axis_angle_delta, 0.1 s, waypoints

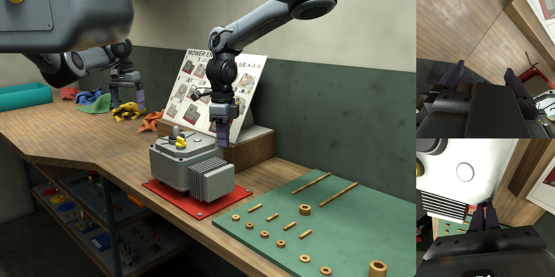R 434 -184 145, -1 0 -100, 100 1 -1, 9. L 590 229 192, 0 0 -100, 0 -100 0, 94. Base. Camera -512 -499 521, 88 34 -34, 34 -94 -4

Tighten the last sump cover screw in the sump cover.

right position: -0.3 0.2 0.0; rotation: 0.00 0.00 -1.00 21.4; gripper: 1.2
left position: 0.0 0.0 0.0
base: 0.0 0.0 0.0
